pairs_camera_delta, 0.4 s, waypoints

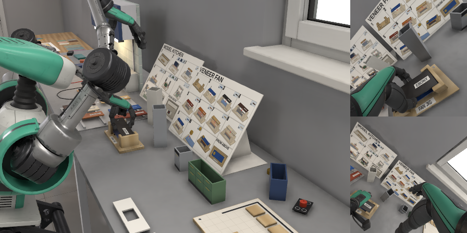R -169 -231 1296, 1 92 38, 90 -18 40, 96, tips 15 -12 123, 21 106 124, 4 106 125, -13 107 122, -28 104 102. L -208 35 1556, -3 91 42, -91 15 -38, 44, tips 15 -18 124, 24 -77 125, 7 -77 125, -10 -43 56, -22 -42 51. Base. Camera 685, -1 -92 -38

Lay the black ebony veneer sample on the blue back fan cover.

R: position x=+0 y=+0 z=+0 | L: position x=+0 y=+9 z=+4 rotation rx=-4.5 ry=+0.4 rz=-1.9 grip=-15 thumb thumb_x=+2 thumb_y=-28 thumb_z=-7 index index_x=-1 index_y=+15 index_z=-3 middle middle_x=-1 middle_y=+12 middle_z=-3 ring ring_x=+0 ring_y=+0 ring_z=+0 little little_x=+1 little_y=+0 little_z=+0 | base forward=+0 left=+0 turn_left=+0.0
